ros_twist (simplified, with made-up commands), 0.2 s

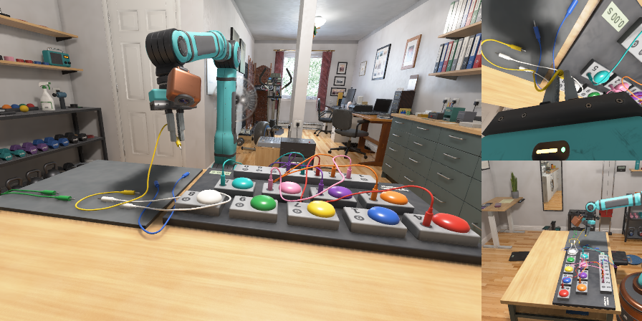R 609 124 163, 10 15 -98, -83 55 1, 11. Base. Camera 1114 511 289, -89 -35 -29, -38 92 3

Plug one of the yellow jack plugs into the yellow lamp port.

twist: {linear: {x: -0.083, y: 0.212, z: 0.037}, angular: {x: -0.57, y: 0.60, z: -1.06}}
gripper: {position: 0.000}
cmd_vel: {linear: {x: 0.000, y: 0.000}, angular: {z: 0.00}}
